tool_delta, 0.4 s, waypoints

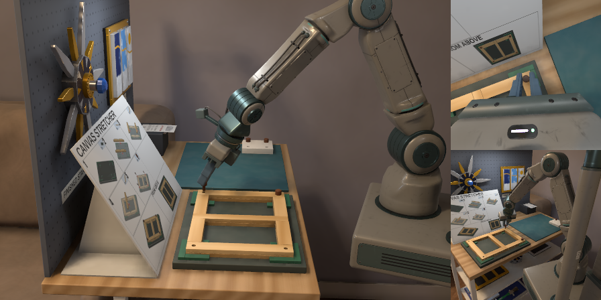R -45 513 1236, -44 88 15, 31 -1 95, 14. Camera 1386, 1 33 94, 100 -2 0

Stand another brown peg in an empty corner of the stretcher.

R497500507500500500486
